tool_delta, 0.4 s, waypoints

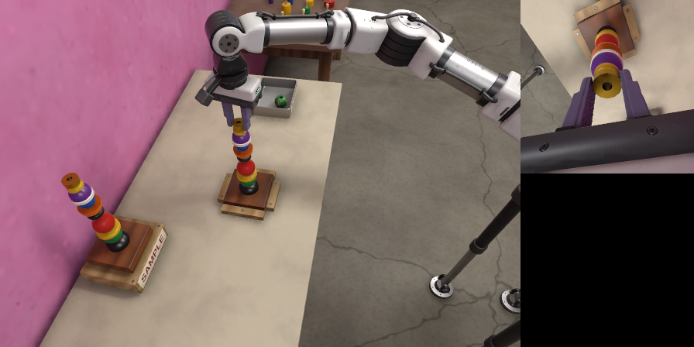R -91 588 624, 0 100 0, -92 0 40, 30. Base. Camera 1612, -5 78 62, 100 7 0

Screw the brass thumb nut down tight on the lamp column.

R500500500500500570511 B500500500
